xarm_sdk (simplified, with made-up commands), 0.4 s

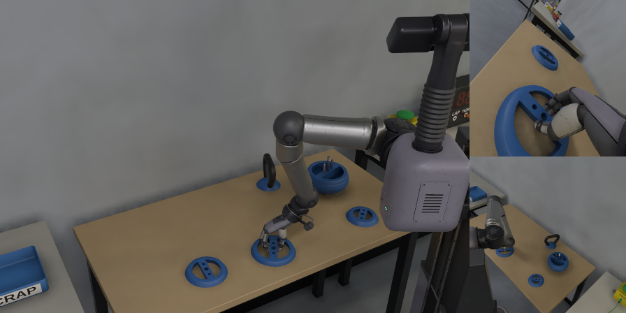R 373 -222 794, 0 12 -99, 100 0 0, 18, tips 13 24 104, 17 55 105, 3 55 105, -10 55 102. Base. Camera 503 1086 1899, 0 -86 -51, -100 0 1
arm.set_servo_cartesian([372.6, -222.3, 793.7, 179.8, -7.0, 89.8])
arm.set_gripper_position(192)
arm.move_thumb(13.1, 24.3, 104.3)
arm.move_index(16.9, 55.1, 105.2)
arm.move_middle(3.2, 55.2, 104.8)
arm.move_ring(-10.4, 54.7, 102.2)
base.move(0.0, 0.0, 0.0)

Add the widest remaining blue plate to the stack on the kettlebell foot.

arm.set_servo_cartesian([355.7, -251.5, 832.2, 179.9, -7.1, 86.0])
arm.set_gripper_position(33)
arm.move_thumb(16.0, 54.3, 91.1)
arm.move_index(16.7, 37.4, 98.9)
arm.move_middle(3.3, 47.0, 101.9)
arm.move_ring(-10.6, 49.6, 100.8)
base.move(0.0, 0.1, 0.0)
